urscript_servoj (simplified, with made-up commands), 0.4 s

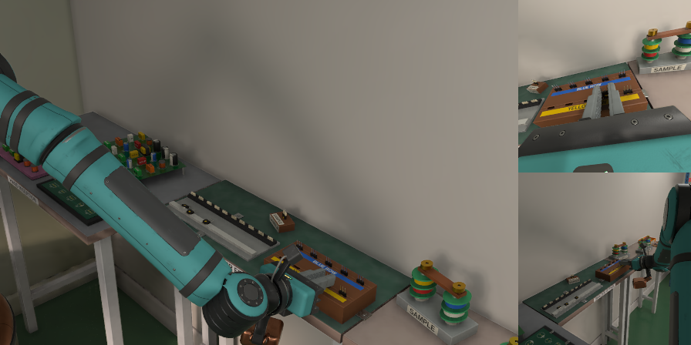R joints 16 34 94 94 61 54, 1005 -73 59, 65 72 -26, 74 -67 0, 14. Base. Camera 959 -1019 764, -7 88 -46, 100 8 1
servoj([0.2841, 0.5909, 1.6379, 1.6355, 1.0629, 0.9502])
rq_move(223)
set_base([0.000, 0.000, 0.0000])

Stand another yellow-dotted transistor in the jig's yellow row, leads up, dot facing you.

servoj([0.2823, 0.5973, 1.6403, 1.6378, 1.0603, 0.9420])
rq_move(233)
set_base([0.000, 0.000, -0.0002])
